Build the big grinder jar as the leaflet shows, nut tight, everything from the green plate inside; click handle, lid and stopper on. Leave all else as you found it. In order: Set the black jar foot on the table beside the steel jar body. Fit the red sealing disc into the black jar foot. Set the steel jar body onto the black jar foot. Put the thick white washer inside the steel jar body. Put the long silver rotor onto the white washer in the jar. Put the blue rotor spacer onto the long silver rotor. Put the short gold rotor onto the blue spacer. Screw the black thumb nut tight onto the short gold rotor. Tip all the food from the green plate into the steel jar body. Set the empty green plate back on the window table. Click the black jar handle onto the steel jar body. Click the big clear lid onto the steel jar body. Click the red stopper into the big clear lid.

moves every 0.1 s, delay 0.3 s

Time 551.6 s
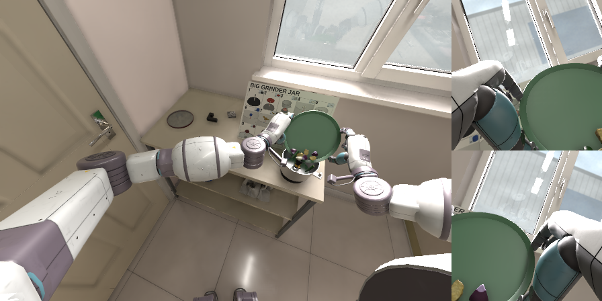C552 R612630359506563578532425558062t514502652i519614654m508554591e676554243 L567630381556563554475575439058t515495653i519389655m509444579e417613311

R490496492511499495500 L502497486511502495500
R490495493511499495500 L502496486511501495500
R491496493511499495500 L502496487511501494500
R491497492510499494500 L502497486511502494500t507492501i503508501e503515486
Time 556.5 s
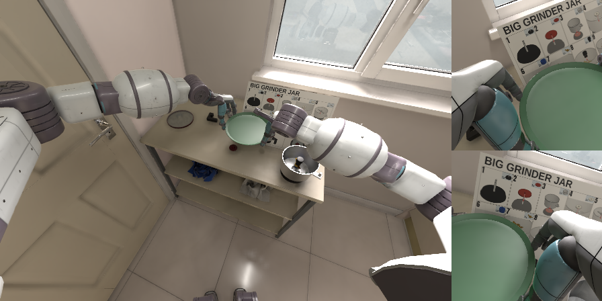C552 R544640387477596518554497584062t513501652i519614654m508554591e635608293 L501640411527596489452503412058t516494653i519388655m509444579e390563320

R445501514499502501500 L457503512499503501500t505498501i502503501m500501502e489508491
R446505514500501502500 L458506512499503501500t506499501m500501504e492511493
R447508514500501502500 L459510512499503500500t506500501i502502501m500501505e495512494
R449515513500502501500 L461517512499503500500m500501505e499515496
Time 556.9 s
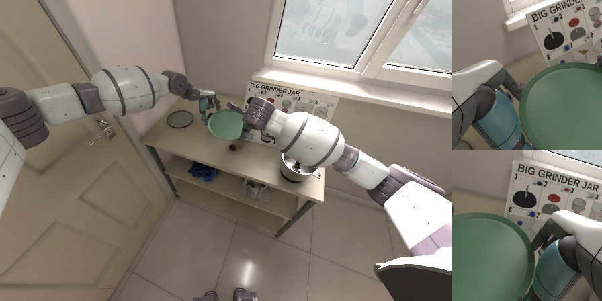C552 R522641392477596516557500582063t513501652i519614654m508554591e615614306 L480640418525596486450501414059t516495653i519387654m509444579e384565316

R452522512500502501500 L464524511499503500500t506500500m500500504e503519498
R461533510 L473536508499503500500t506498500i503504500m500500503e508524499
R471539507501501501500 L483542506500503500500t506494501i503508501m500500501e512526501
R483541504501501501500 L494543502m500500497e515525502
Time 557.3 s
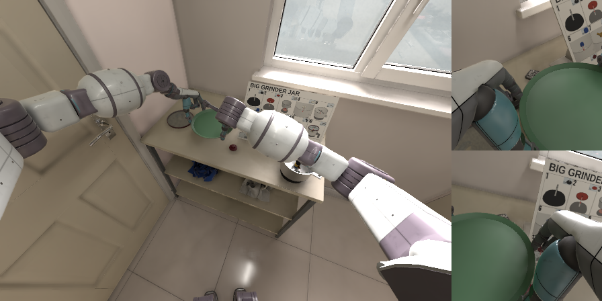C552 R501647398477596516559501581063t513501652i519615654m508554591e596619313 L460646424524596484447499415059t515496653i519387654m509446585e383572313

R491539502 L502541498t506496501i503505501e515524501
R496531501501500501500 L506532497t506498501i502504501m500500497e513519501
R497523501 L507525496t506499501i502503501e510514501
R496514501500500500500 L506516497501502501500t506500500i502502500m500500501
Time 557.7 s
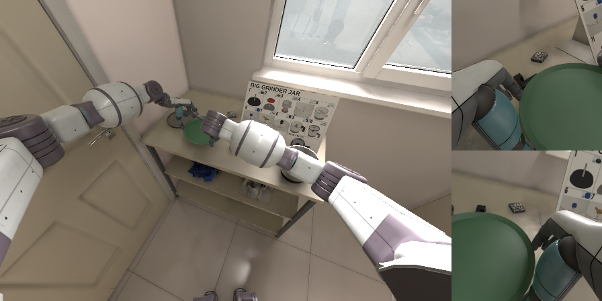C552 R492664399477596516561501580063t513501652i519615654m508554591e589625311 L452663427524596483445499416058t516495653i519388654m509446585e389582313

R495507501499500499500 L506510497501502502500t506498500i502503500m500500502
R495503502498500497500 L506506497502501504500t506495501i503507501
R496501502496499495500 L506504497504501506500t506496501i503506501m500500499
R497500501495499494500 L505502498505501507500t506498501i503505501
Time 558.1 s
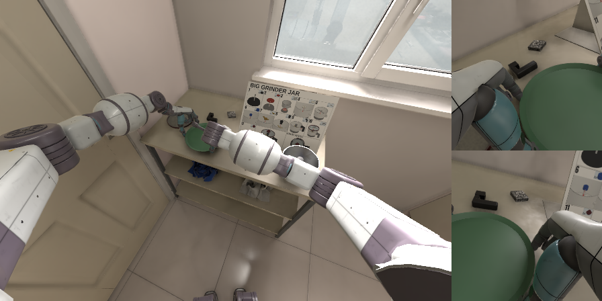C552 R492674399478596516561501579063t513501652i519615654m508554591e587627309 L452673427522596484445499417059t516495653i519387654m509446584e391586314

R498500500495500494500 L504501498505501507500i502503501
R499499500496500496500 L503500498504501505500t505499501i502502501m500500501
R499499500498500498500 Lt505500500m500500502
Li501501500m500500503
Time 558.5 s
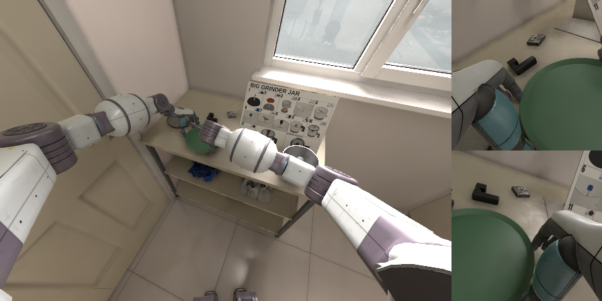C552 R492675400485598510561501580063t515502652i520615654m508554591e583626313 L452675428513598489445498417058t516495653i520388654m509446584e390583314

Lt504497500i502505500m500500503
Rt505502501 Lt504494501i502507501m500500501
R500499500499500500500t505501501i501499501 L501499500t504497501i502504501m500500501
R502499498499500499500t505499501i501501501m500500501 L499499502500500501500t504502501i501499501m500500503
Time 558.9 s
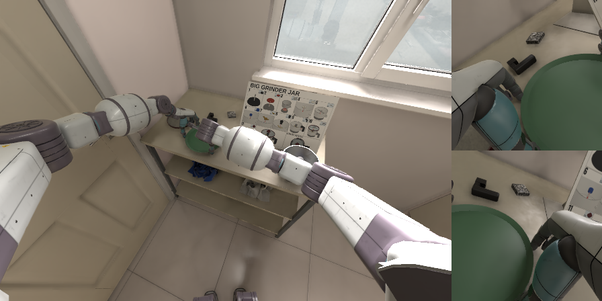C552 R492675399489599508560501580063t516502652i520615654m508554591e582625313 L452675427510599492444499417059t517496653i520387655m509446586e389582314

R506498495t505498500i501502500m500500502 L495498504t504506500i501495500m500500506
R510497493t503497500 L492497506
R509490494t501498500 L492490506i500496499
R505484497i500501500e507494503 L495484504t500502500
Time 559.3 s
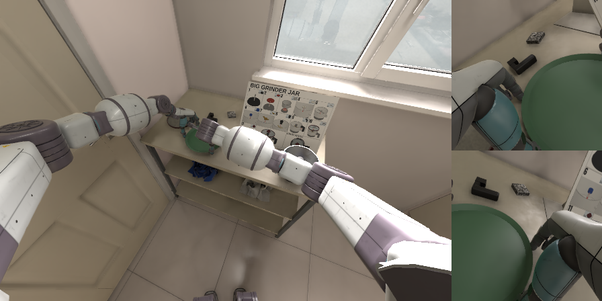C552 R493675398490599507560501580064t519501653i521616655m508554591e583625313 L451675428510599492444499417060t520497654i521387655m509446589e389582314

R502486499 L497486502
hold
R500501499499500500500
hold
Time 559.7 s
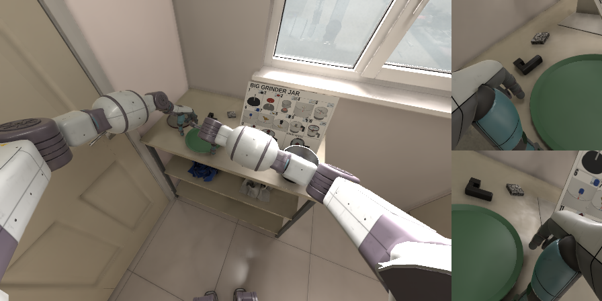C552 R496670397489599507560501580067t521499653i521617655m508554593e586623313 L448670430510599492444499417067t522501653i521383654m509446593e388580315

hold
hold
L500500500
R500500500
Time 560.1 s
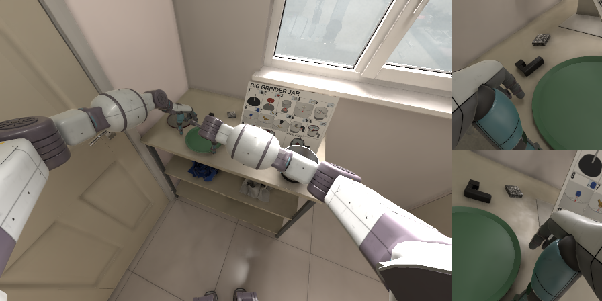C552 R496670396489599506561501580067t521499653i521617655m508554593e586624313 L448670430509599492444498417067t521502653i521382654m509446593e389580314

R500500500
hold
hold
hold
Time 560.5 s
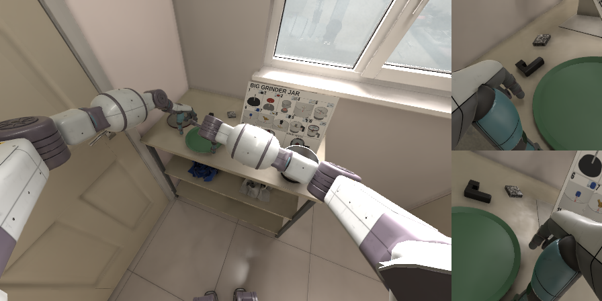C552 R496670396489599506560501580067t521499653i521617655m508554593e586624313 L448670430509599492444498417067t521502653i521382654m509446593e389580314

R499490506500499499500t500504500i500497500 L496489501501498501500
R497482516500498497500t500507500i500494500 L489479503501494502500e487480499
R493483536499495494500t500510500i500491500 L473477507501485503500e482470497
R490494552498492491500t500511500i500490500 L458486509501477505500
R488497562498490489500t500511500i500489500e463470530 L450489511502473506500
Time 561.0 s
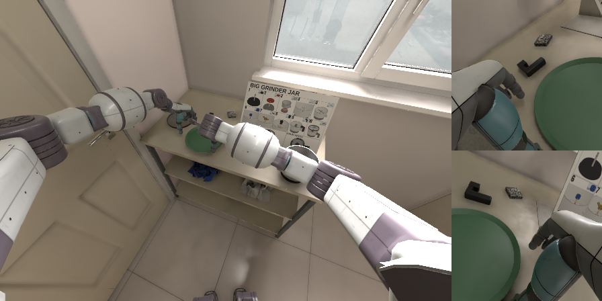C552 R496666399491599506559500581062t521502653i521614655m508554593e584621315 L446665431508599493448499415067t521502653i521382654m509446593e385576314

R488497564499489489500t500511500i500489500e458467529 L452487512503474505500
R489496563499490490500t500510500i500489500e454467525 L461488510503478504500
R490498558498491491500t500509500i501489500e450469521 L472491507502483504500
R492498549499492492500t500509500i501489500 L486496503501491503500
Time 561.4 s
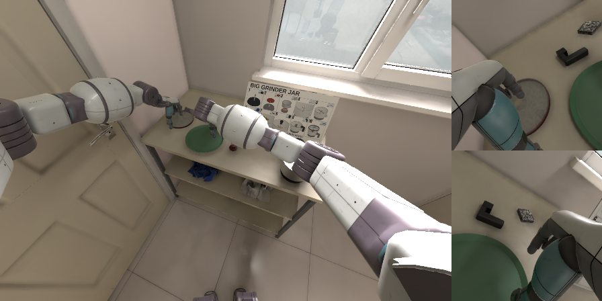C552 R492664424506600502547495588042t521515653i521601655m508554593e569609328 L426659435503600498483498402067t521502654i521382654m509446593e379564312

R494498537500493494500t500509500i500495500 L496498502
R497498520501496497500t500502500i500496500
R499499507t500503500
Ri500496499
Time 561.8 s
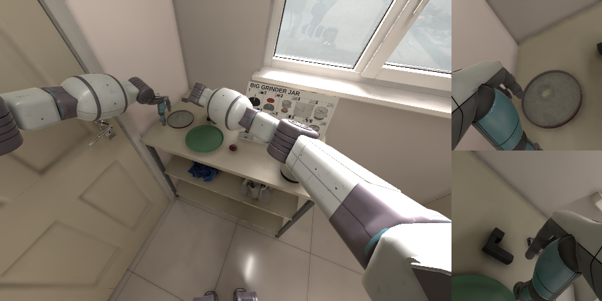C552 R489663445518598500536494593024t521527653i522589655m508554593e548597335 L418657437500600500499500400067t521502654i521382654m509446593e378562311

Rt501511498i502488498m500500497
Rt500501500i500499500m500501500
Rt500506499i500495499m500500499
Rt499496501i499506501m500500502 L499501500
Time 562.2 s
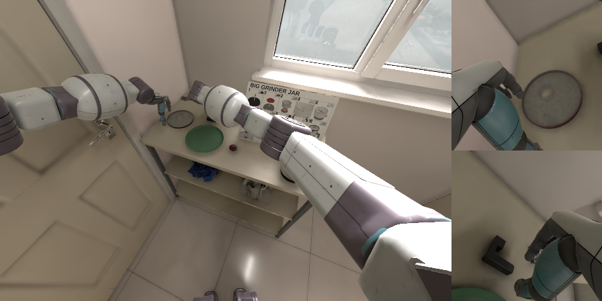C552 R488662447519598501535492593018t522531653i523583654m508554592e546596335 L418656437500600500498500400067t521502654i521382654m509446593e377562312

R499501501 L499501500
hold
hold
hold
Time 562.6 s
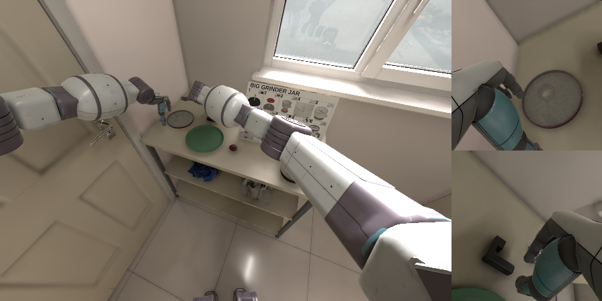C552 R488662447519598501535492593018t521532653i523585654m509554593e546596335 L418657437500600500498500400067t521502654i521382654m509446593e378562311

R499509505500501500500
R497519509
R496523507500501500500
R497522504e482498498
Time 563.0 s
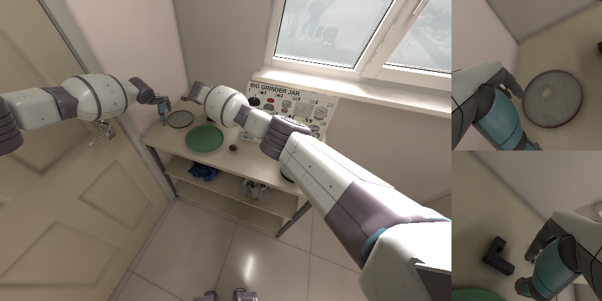C552 R488664448519598501535492593020t521530653i523586655m509554593e544596335 L418656437500600500498500400067t521502653i521382654m509446593e377562312

R499518501e488496499
R500512500e493497500
R500506500e497500500
R501505500
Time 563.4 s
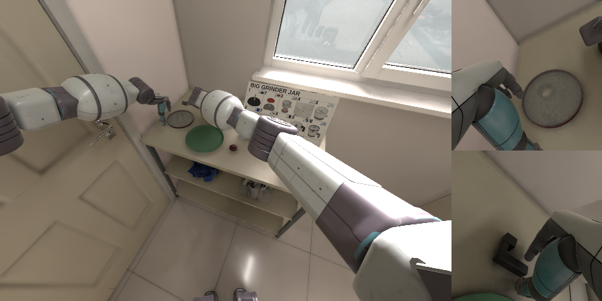C552 R487673450519598501536492593020t521530653i523586655m509554593e536595334 L418657437500600500498500400067t521502654i521382654m509446593e378562311

hold
Rt502498500
R501504500
R502502499
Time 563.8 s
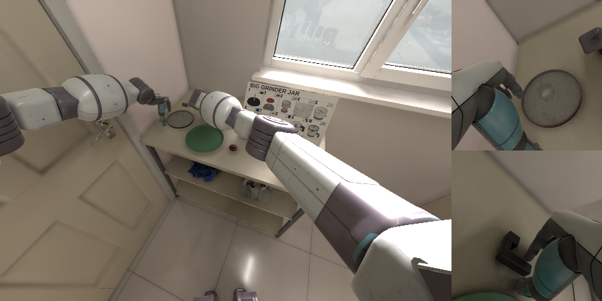C552 R487674451518598501536493593019t520531653i523586655m509554593e534595334 L418657437500600500498500400067t521502654i521382654m509446593e378562312

R502499500
R501499500t502498501e502496502
Re500496501
hold
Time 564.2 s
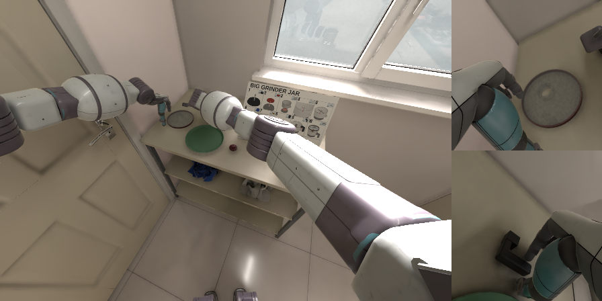C552 R487674450518598500536493593020t522530653i523586655m509554593e535595334 L418657437500600500498500400067t521502654i521382654m509446593e377562312

Rt500501500
Rt499501500
hold
hold
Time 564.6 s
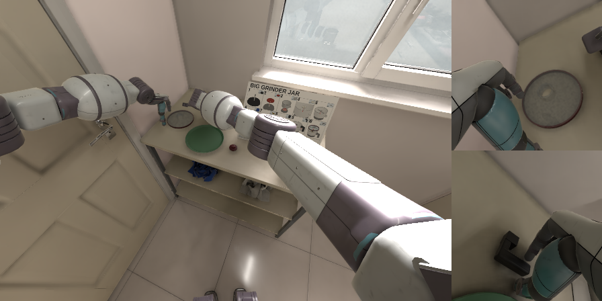C552 R487674450519598501536492593020t522529653i523586655m509554593e536594335 L418657437500600500498500400067t521502654i521382654m509446593e378562312

R501500500
hold
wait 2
Rt500504500i500497500
Rt500508500i501494500
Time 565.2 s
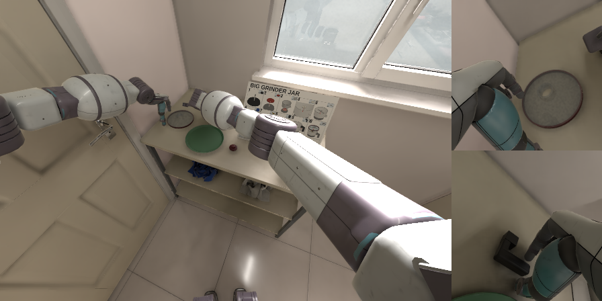C552 R487673450519598501536492593020t522530653i523586655m509554593e536594335 L418657437500600500498500400067t521502654i521382654m509446593e378562312

Rt500510500i501491500
Rt500507500i501490500
Rt500506498i500493498m500500499
Rt501516495i502485495m500500496
Rt502527490i504476490
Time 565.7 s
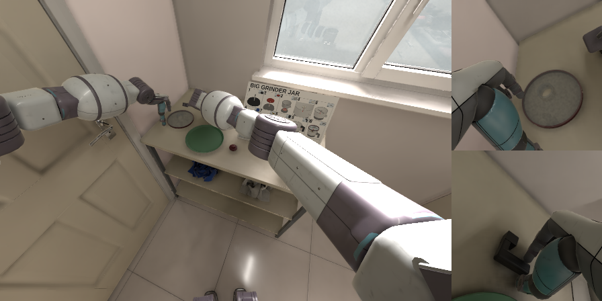C552 R487674450519598501536492593008t522538654i523579655m509554593e536594335 L418657437500600500498500400067t521502654i521382654m509446593e378562312

Rt503528490i505475490m500500496
Rm500500496
Ri504475490m500500496
Ri502474490m500500496
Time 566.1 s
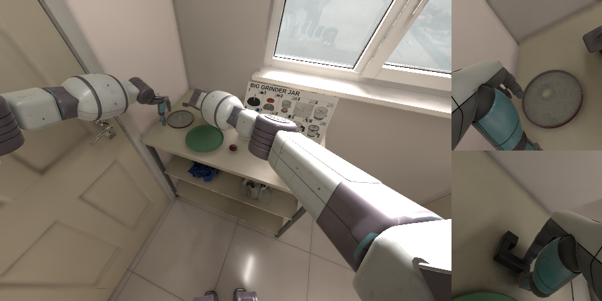C552 R487674450519598501536492593003t521542652i524576654m509554589e536594335 L418657437500600500498500400067t521502654i521382654m509446593e378562312

R500500500m500500496
hold
R501493498499500501500t505526490m500500496 L508498495500501500500
R504483495498499502500 L521495487500503500500
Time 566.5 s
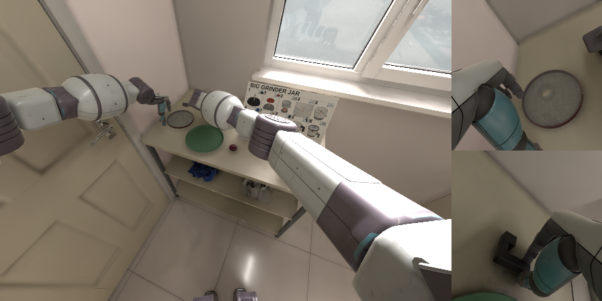C552 R487674450519598501536492593003t520542653i524576654m509555584e536594335 L418657437500600500498500400067t521502654i521382654m509446593e378562312

R511476487496497504500 L534491480500505500500
R520477475494495506500m500501498 L542489475500506500500e494491497
R528480466492494508500 L546489473500506500500e496491498
R533482458491493510500e579508491 L550488470500507500500e497493499
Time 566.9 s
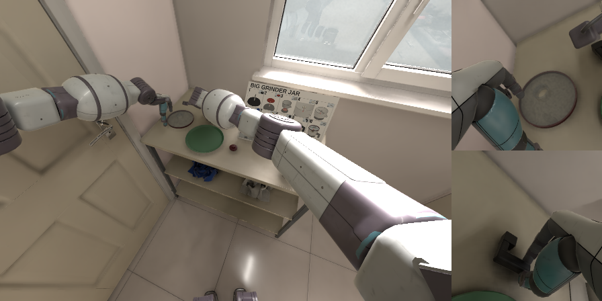C552 R488669448517599499535495593003t521542653i524576654m509555580e547594336 L424655434500600500495500400067t521502654i521382654m509446593e376561310

R535481454490492511500e580506486 L553486469499508500500e500493501
R536484450489491512500e576506480 L554487467499509500500e503493504
R537485450489491512500e570506475 L555488467499509499500e505494505
R537484451490492513500e566503471 L554486467499508499500e508494506
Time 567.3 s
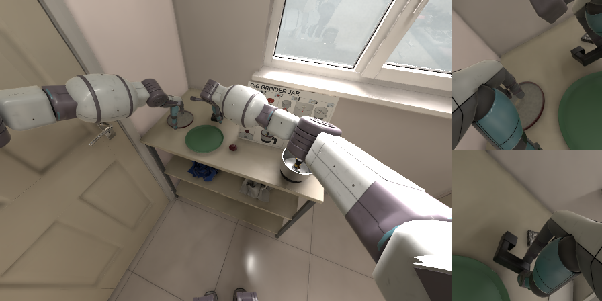C552 R499660432506599491526508596003t521542653i524576654m509556579e580598332 L445650422499600501485501401067t521502654i521382654m509446593e374557310

R537486450490492513500e563501468 L554487467499508500500e511495509
R539487451490492513500 L555488467499509500500e513496511
R540488452490492514500 L555488468499509500500e516496512
R542487454491492514500 L555486468499508500500e518496513
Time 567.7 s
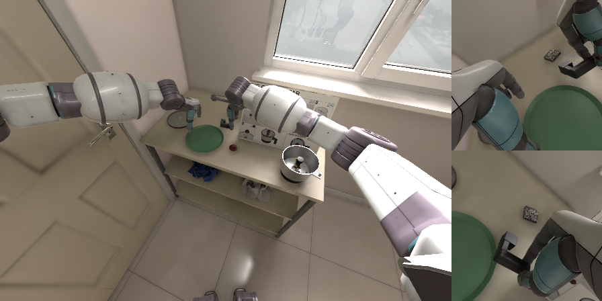C552 R514654410491597477510523597003t521542652i524576654m509556579e610599320 L468644408500600501473501404067t521502654i521382654m509446593e378555313

R544486456491492514500 L555486468500508499500e521495514
R547488457491492515500 L554488467499508499500e523496516
R549487460492492515500 L554486468499508500500e526496516
R551488463493493515500 L555487467500509500500e529496517
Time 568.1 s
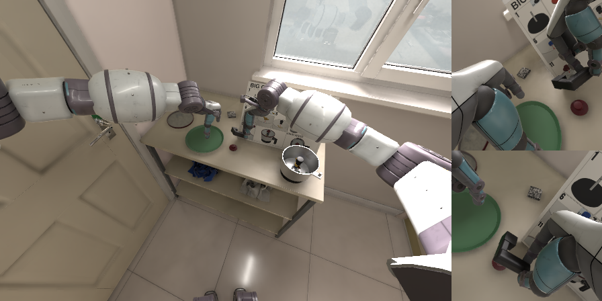C552 R531648389476590464493535593003t521542652i524576654m509556579e634597303 L493639394499600501461500408067t521502654i521382654m509446593e385553318

R552487465493493515500 L555486468500509500500e531495517
R553489466493493516500 L554488467499508500500e534496517
R555487469494494516500 L554487468499508500500e536495516
R557488471494494516500 L553487469500508500500e538495515
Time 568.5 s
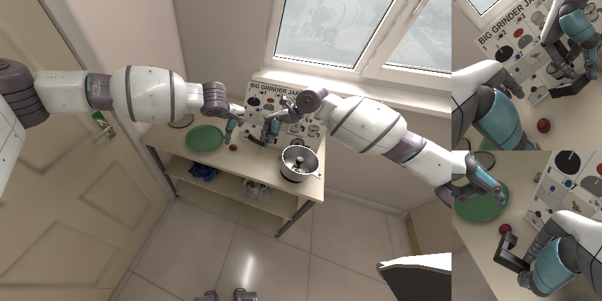C552 R552642372463580452475541588003t521542652i524576654m509556579e654589282 L517633380500600501449501414067t521502654i521382654m509446593e398551326

R558491472494494516500 L551488469500508499500e537496514
R558494473495495516500 L542490475500507499500
R558497473495495517500 L530492482500505500500
R558502473495496517500 L515495491
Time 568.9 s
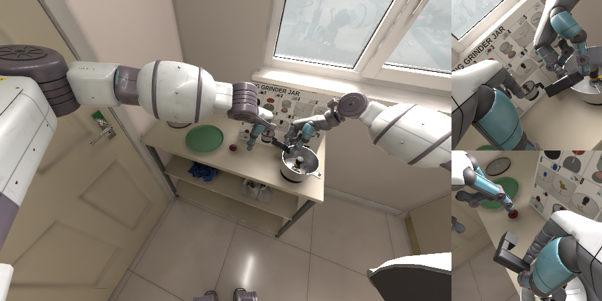C552 R574637358452566442457540581003t521542652i524576654m509556579e666579265 L540628366499600501439500420067t521502654i521382654m509446593e414549333

R557511474495496517500t506526490
R552524476495496516500
R544536479496496516500
R531545485496497515500
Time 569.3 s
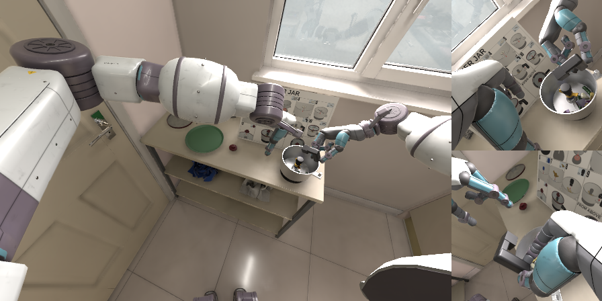C552 R599636346442549435443532576003t521542652i524576654m509556579e670573254 L551625359499600501435500424067t521502654i521382654m509446593e420549335

R518547492496498513500
R507539496498498509500e483536513
R501527499499499504500
R500513500
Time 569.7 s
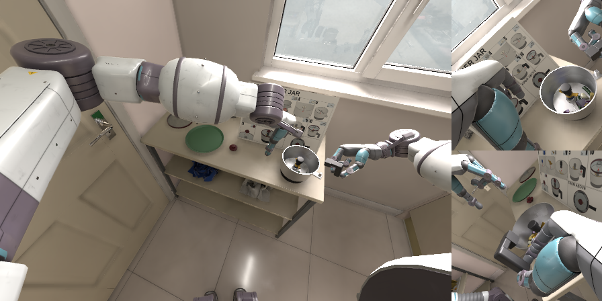C552 R615650338435532431434522572003t523542653i524576654m509556579e666588255 L551625359500600501435500424067t521502654i521382654m509446593e420549334

hold
hold
hold
hold
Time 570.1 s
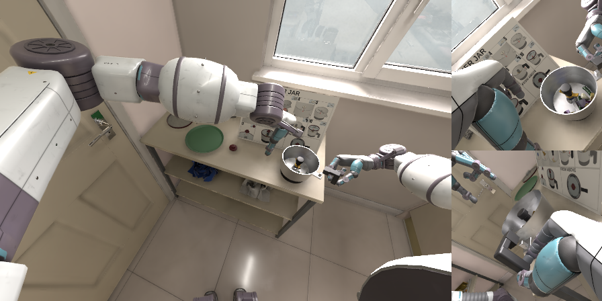C552 R616659337434527430432519571003t523542653i524576654m509556579e663593258 L551624359500600501435500424067t521502654i521382654m509446593e421549334

hold
R498501501
R497501502500499501500t503525491 L500500500
R496502502501499502500
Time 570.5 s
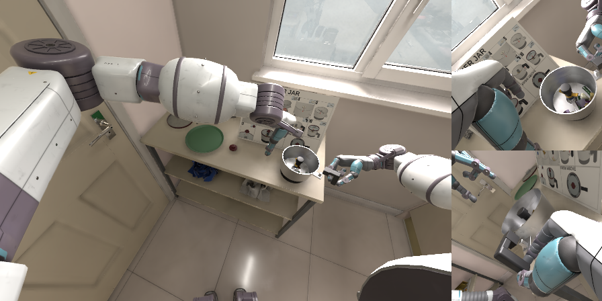C552 R616660337434527430432519571003t523542653i524576654m509556579e663593258 L551625359500600501435500424067t521502654i521382654m509446593e420549334

R496502503
R496502503500500501500
R496502502500500501500
R496503501
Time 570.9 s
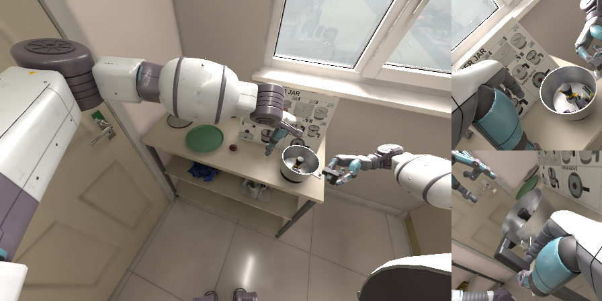C552 R615660338434526429431517570003t523542653i524576654m509556579e661595259 L551625359500600501435500424067t521502654i521382654m509446593e421549334

R498504501
R500505501
R500506500
R500505500
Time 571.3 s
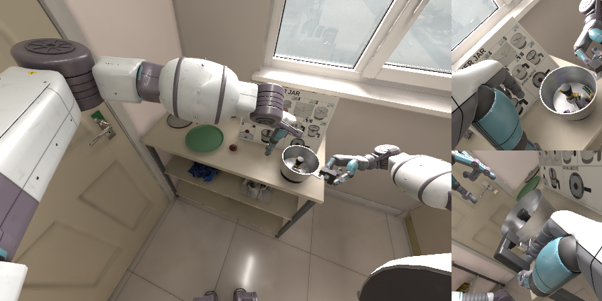C552 R613661339434526429431517570003t523542653i524576654m509556579e660597260 L551625359500600501435500424067t521502654i521382654m509446593e421549334

R500503500501500501500
R500502500
R500503499500500501500
R500504500500500502500
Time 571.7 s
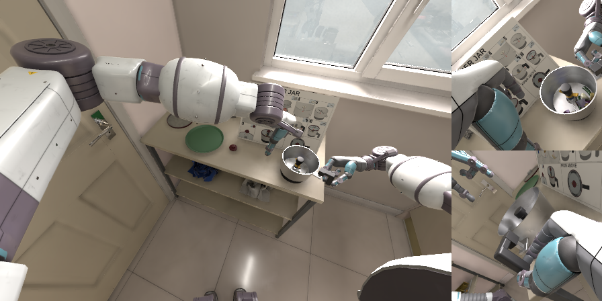C552 R613664339434526429431516570003t523542653i524576654m509556579e659598260 L551625359500600501435500424067t521502654i521382654m509446593e421549334

R499505500501500504500
R498506500501500505500
R499506500501499505500
R499505500501499505500
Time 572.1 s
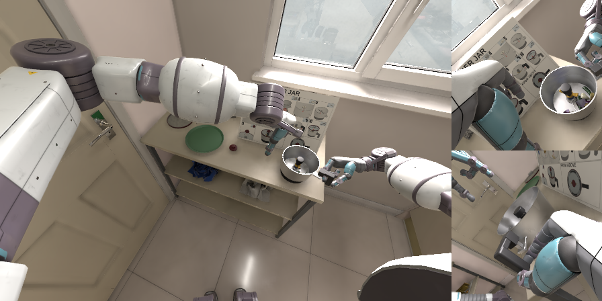C552 R613665339433524430430514570003t523542653i524576654m509556579e658601261 L551625359500600501435500424067t521502654i521382654m509446593e421549334

R499504501501500505500
R499504500500500504500
R499504500500500503500
R499504500501500503500
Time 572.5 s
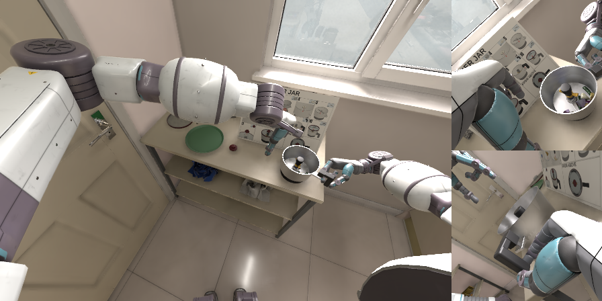C552 R612667339432520429429507570003t523542653i524576654m509556579e655605262 L551625359500600501435500424067t521502654i521382654m509446593e421549334

R499504500501500503500
R499504500500499503500
hold
R500500500500500500500
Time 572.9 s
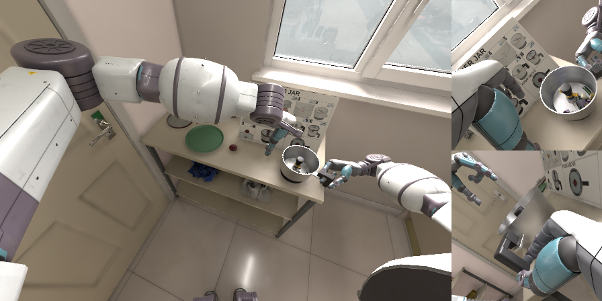C552 R612669339431518430429503571003t523542653i524576654m509556579e652608264 L551625359500600501435500424067t521502654i521382654m509446593e421549334

hold
Rt502524491i504475490
Rt501512496i502488496 L493502505500499500500
Rt500499500i500499500 L481506515500498500500
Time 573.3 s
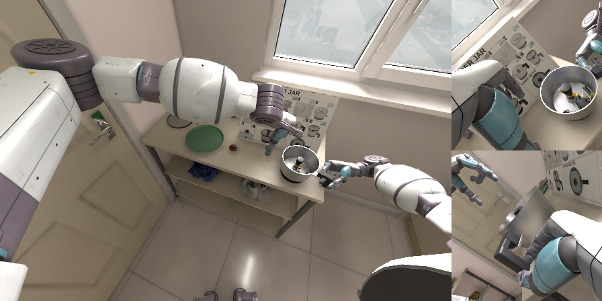C552 R612669339431516429429502570003t523542653i524576654m509556579e652609264 L551625359500600501435500424067t521502654i521382654m509446593e421549334

Ri500501500 L468509524500497500500e475501492
L459511531500496500500e469501489
Rt500499500 L454512535500495500500e467502488
Ri500501500 L453514535499494499500e468505487
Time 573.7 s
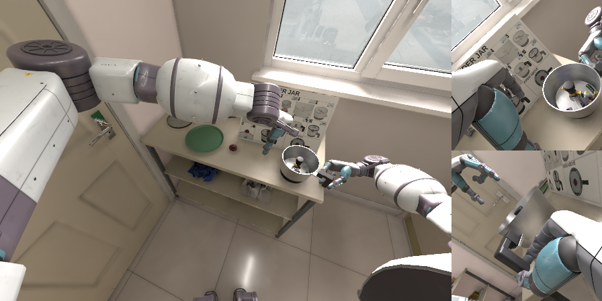C552 R612670339431516430429502570006t522540653i523577655m509556579e651609264 L546626363499600501436500423067t521502654i521382654m509446593e414550332

Rt500494500i499505500m500500501 L453514535500494500500e470505487
Rt500492500i499508500m500499506 L453512537501495500500e473503487
R506500507t499494500i499506500m500500507 L454514536500495500500e476504488
R516500516i500502500m500500506 L453514536500494500500e478504489
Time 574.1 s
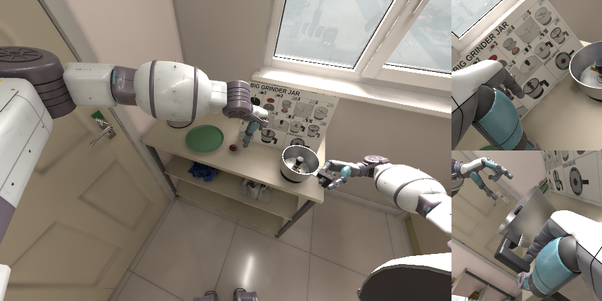C552 R612670339431516430429502570008t522539653i523579655m509556579e651609264 L526632378500600500443500418067t521502654i521382654m509446593e401551327

R516487517506500496500i500499500 L455513534500495500500e482504490
R507469509515501489500m500500503 L459512532500495500500e485504491
R502454501521501484500 L462508529501495500500e488502492
R499448496523501482500m500500503 L461509528501495500500e490503493
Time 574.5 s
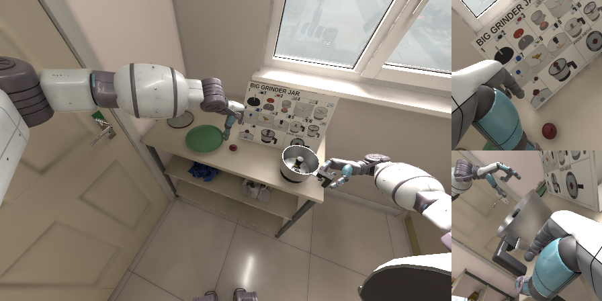C552 R616669343431517430429502571018t522532653i523585655m509555586e650609269 L505637394500600500449500414067t521502654i521382654m509446593e391553322

R498446496525501482500m500500503 L459512529501495500500e491505494
R496448499524501483500 L459512531501496500500
R495453500522501484500m500500503 L463512529500496501500
R494455500521501485500 L465511528500496501500
